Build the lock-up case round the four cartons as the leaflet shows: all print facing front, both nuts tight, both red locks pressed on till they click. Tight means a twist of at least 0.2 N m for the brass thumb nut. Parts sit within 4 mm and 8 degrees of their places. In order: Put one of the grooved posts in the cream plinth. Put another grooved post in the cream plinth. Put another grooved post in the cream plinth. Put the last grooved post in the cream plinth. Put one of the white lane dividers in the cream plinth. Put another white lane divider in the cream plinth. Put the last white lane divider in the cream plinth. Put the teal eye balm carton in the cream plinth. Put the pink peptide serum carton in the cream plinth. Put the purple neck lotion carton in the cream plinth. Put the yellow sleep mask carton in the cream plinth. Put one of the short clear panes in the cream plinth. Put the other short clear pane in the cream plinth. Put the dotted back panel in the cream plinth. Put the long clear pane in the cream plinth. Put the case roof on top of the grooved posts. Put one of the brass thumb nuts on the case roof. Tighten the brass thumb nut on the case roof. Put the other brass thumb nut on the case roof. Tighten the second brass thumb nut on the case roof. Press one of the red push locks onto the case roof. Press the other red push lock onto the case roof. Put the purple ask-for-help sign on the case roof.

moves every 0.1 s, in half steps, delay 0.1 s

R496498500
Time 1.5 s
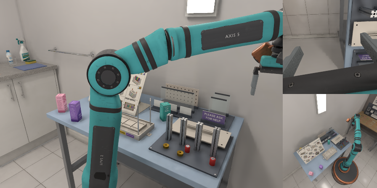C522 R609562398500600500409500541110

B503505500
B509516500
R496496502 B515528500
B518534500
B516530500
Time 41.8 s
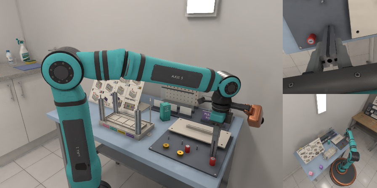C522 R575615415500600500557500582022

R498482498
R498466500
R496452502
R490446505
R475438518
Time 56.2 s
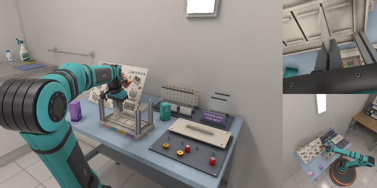C522 R471622493513598518418500557002

R498518498
R498512498
R500506498
R500502498
hold
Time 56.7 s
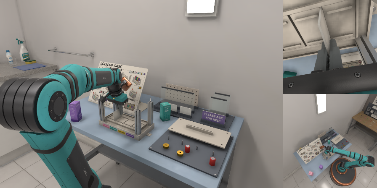C522 R471625493513598518418500557002

hold
R500506500
R500510500
R500510500
R498506498
hold
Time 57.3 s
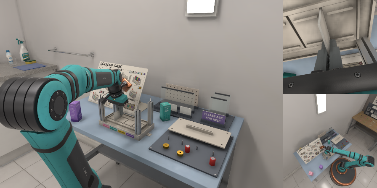C522 R471627493513598518418500557002

hold
R500500498500500500514
hold
hold
hold
R498490496
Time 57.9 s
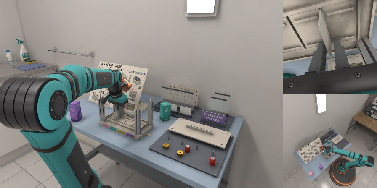C522 R471627493512598517418500557016

R494474494
R493454491
R491442489
R497440488500498498500
R507448488498490498500
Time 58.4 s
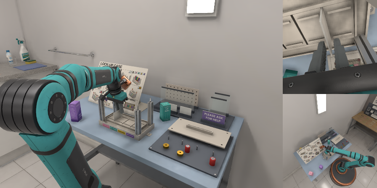C522 R470620492513598518418500557016

R529460490494476498500
R557470492490456497500
R585480492486440495500
R607486493484424495500
R623492495482416495510
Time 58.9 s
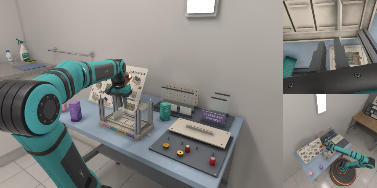C522 R479613490510598515406505533016

R632492499482412497500
R640490508482412497500
R647486516484412497500
R652482529484414499500
R652476539486416499500
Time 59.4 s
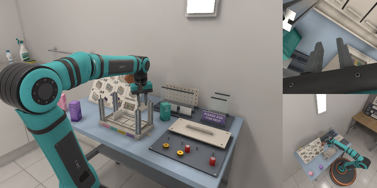C522 R504611491505599509403507476026

R649472553488422501500
R640466566490430501500
R625470579492442501500
R604480588492454501500
R576502582494466500500
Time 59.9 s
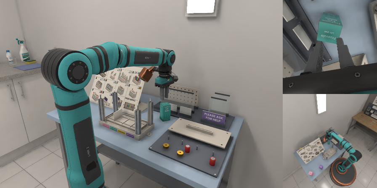C522 R537605504500600502432502426026

R549530568496478500500
R525546546
R508546525
R501532510
R498518502
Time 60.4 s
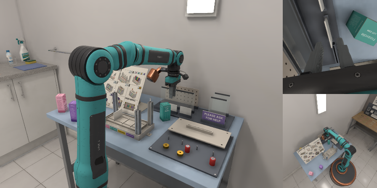C522 R546612515500600499442499418026

hold
hold
hold
hold
R498512500
R498530498
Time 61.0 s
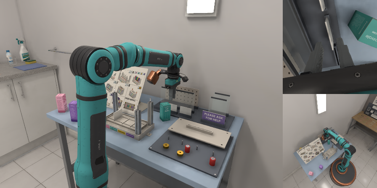C522 R546613515500600500442500418026

R498550498500498500500
R498560498
R498562498
R498558500
R498546498
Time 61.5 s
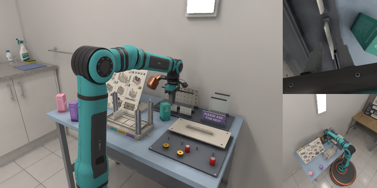C522 R546624515500600500443500418026

R498532500
R498518498
hold
hold
R498498500502500500474
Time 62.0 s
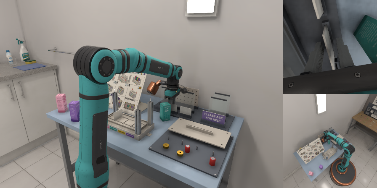C522 R546630515500600500443500418026

hold
hold
hold
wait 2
R498480498
R498462498
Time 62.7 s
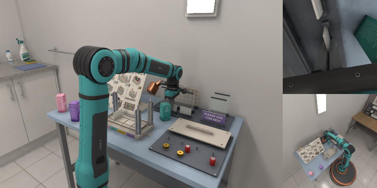C522 R546630515500600500443500418002

R498434498
R496414496500502500500
R493386489500508500500
R485364481500516500500
R470350468500528500500
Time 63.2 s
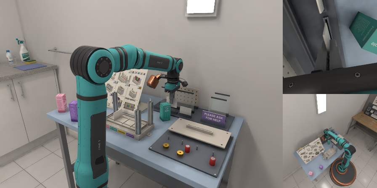C522 R545617515500600500442500419002

R453352453498540500500
R430366437498558500500
R411386424500572500500
R391414418500582500500
R378440417500588500500
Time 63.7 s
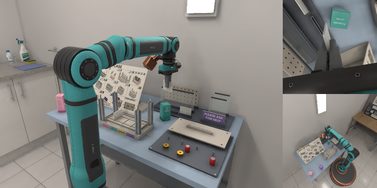C522 R535589505500600500419500441002

R367466422500590500500
R359486426500592500500
R354508432500592502500
R354528438502590502500
R359556446502582502500
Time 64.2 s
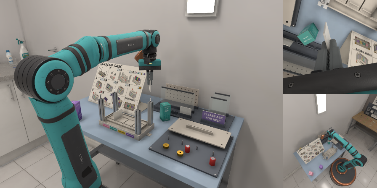C522 R505582488501600500400501509002

R369582455502574500500
R392604466500558502500
R417618476500544502500
R447616486500528502500
R469602492502516500500
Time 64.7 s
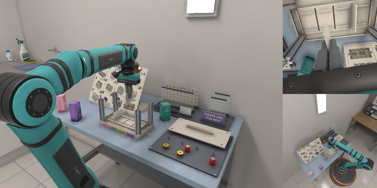C522 R482599481500600500414500551002

R484578497502508500500
R492554497
R496530498
hold
R500502498500500500500
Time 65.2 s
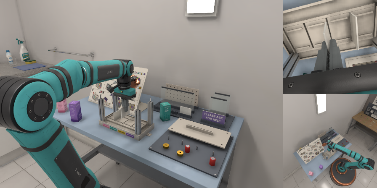C522 R478615480500600500418500557002

R500498500
hold
hold
hold
R500514498
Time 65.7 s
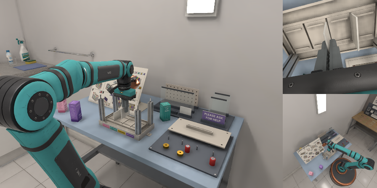C522 R478616480500600500418500557002

R500530498
R500538498
R500536498
R500528498
R500520498
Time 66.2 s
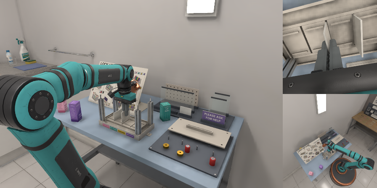C522 R478622480500600500418500557002

hold
R498504500
hold
hold
hold
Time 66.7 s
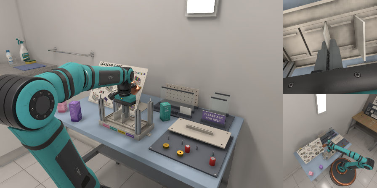C522 R478624480500600500418500557002

R500506498
R500510498
R500510498
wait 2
R498500498500500500514
hold
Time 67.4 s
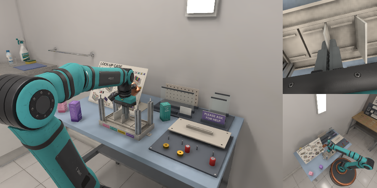C522 R478625480500600500418500557002

hold
hold
R500496500
R500480500
R500462498
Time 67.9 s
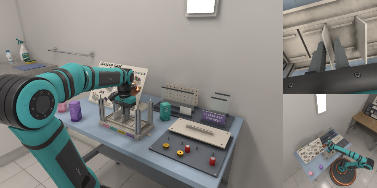C522 R478625480500600500418500557016

R500444498
R502436498
R512438503500494500500
R530444506500484500500
R563452516500466500500
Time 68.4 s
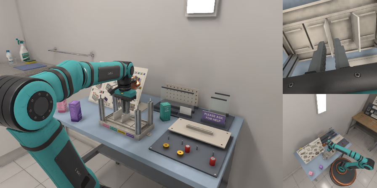C522 R479616480500600500417500557016

R596456525500450500500
R626462533500434500500
R646468538500424500510
R657476541500418498500
R661482541500416498500
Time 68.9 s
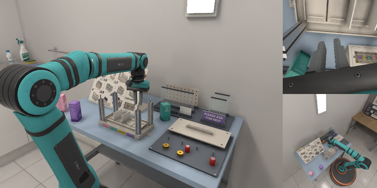C522 R502606486499600501402499518026

R663488542500414498500
R663494542500414498500
R663502542500414498500
R661508541498416498500
R650514539498422498500
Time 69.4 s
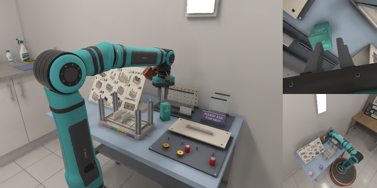C522 R536605495499600501410499457026

R636520534500430498500
R612526528500442498500
R587530522500454498500
R557532516500468498500
R533528508500482498500
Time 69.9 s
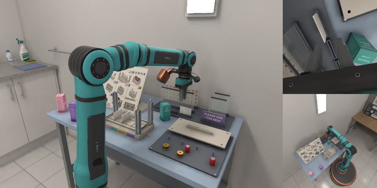C522 R560609501499600500436499423026

R514518503500492498500
R504508500
hold
hold
hold
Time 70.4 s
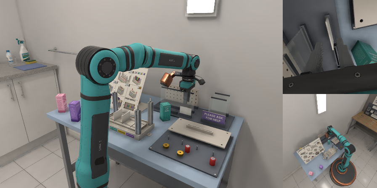C522 R564613502500600500442500418026

hold
hold
R496496500
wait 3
R496512500
R496530498
R496550498
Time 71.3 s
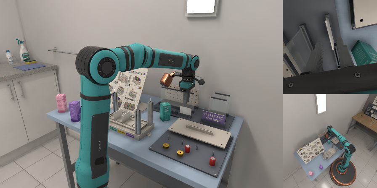C522 R564615503500600500442500418026

R498560498
R498562498
R498558498
R496546498
R498532500
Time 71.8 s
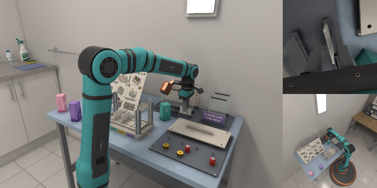C522 R564627502500600500442500418026

R496516500
hold
hold
R498498498500498500474
hold
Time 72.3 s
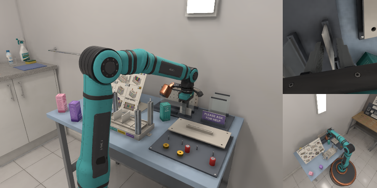C522 R564630502500600500442500418026

hold
R498496500
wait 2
R498482500
R498464500
R496438500
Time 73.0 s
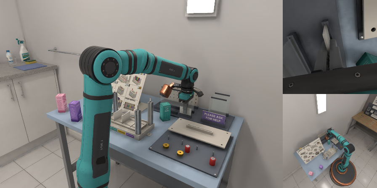C522 R564630502499600500443500418002

R492418499500502498500
R480394501500506498500
R464374501500512500500
R436370501500522500500
R408376500500534500500
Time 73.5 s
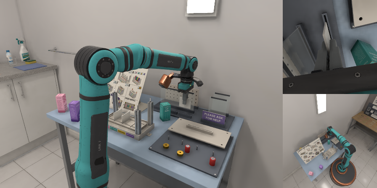C522 R562613503500600500441500420002

R380400494500548500500
R363422486500558500500
R351448474502568502500
R346466463502574502500
R347482451502582502500
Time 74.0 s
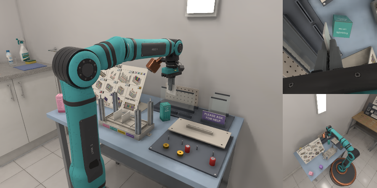C522 R535592501501600500414500449002

R350492441500586502500
R358504432500588502500
R369514425500588500500
R384530416502588500500
R396546412502586500500
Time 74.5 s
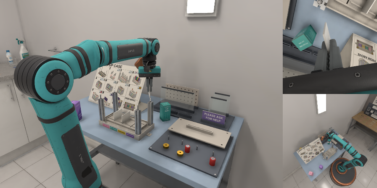C522 R505592488501600500400501509002

R416566418502576502500
R435582429500562502500
R459588449500544502500
R476584466500526500500
R489568483500514500500
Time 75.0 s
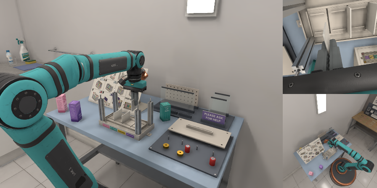C522 R491605474500600500415500552002

R495548492
R498526496
hold
R500502498
hold
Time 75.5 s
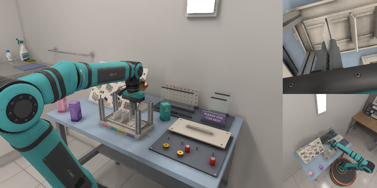C522 R489615472500600500418500557002

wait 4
R502498498
hold
hold
hold
R498510500
R500524500502500498500
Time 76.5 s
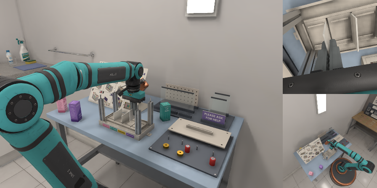C522 R490616472500600500418500557002

R500538500
R500542498
R500536498
R500526498
R500518498
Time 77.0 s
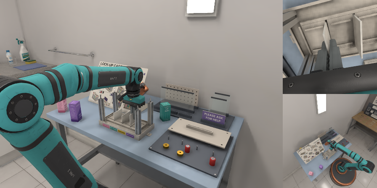C522 R490622472501600501418500557002

R498512498
hold
hold
hold
hold
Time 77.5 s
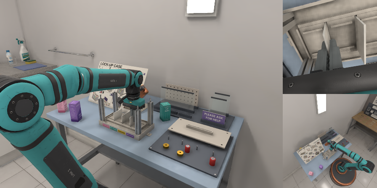C522 R490625472501600501418500557002

R500506500
R500510498
R500510498
R500506498
hold
hold
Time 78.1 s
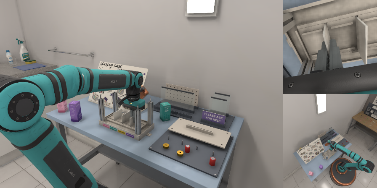C522 R490627472500600501418500557002

R500502498500500498514
hold
hold
hold
hold
hold
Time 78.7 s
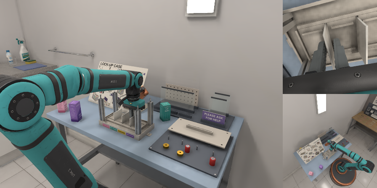C522 R490627472501600501418500557016

R498488500
R498470500
R498446498
R500424498
R504402500500502500500
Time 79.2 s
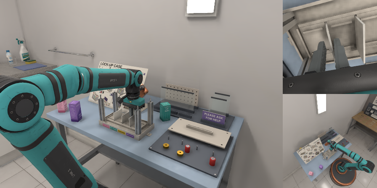C522 R490624472501600501418500557016

R510382505500504502500
R523366514500510502500
R542358525500518502500
R571374543500530500540
R600402559498542500540
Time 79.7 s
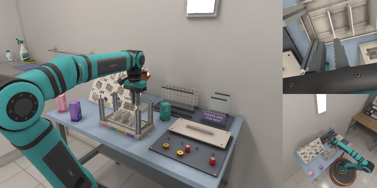C522 R493599474501600501421500561016

R623446575498550500540
R635490582498556502535
R633528580500556502500
R623556573500552500500
R604570559498542500500
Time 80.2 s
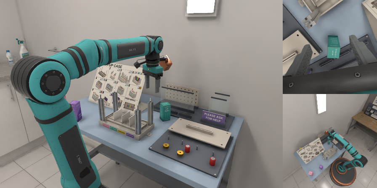C522 R517589489500600501446499584072

R579574546498532498500
R554568532500522498500
R531556518500514498500
R513538509
hold
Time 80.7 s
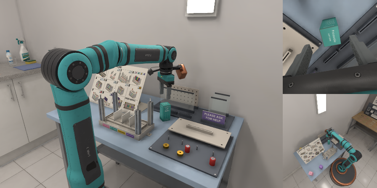C522 R533604498500600500467500595072

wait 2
R500498498
hold
R500500498
R500512498
R500528498
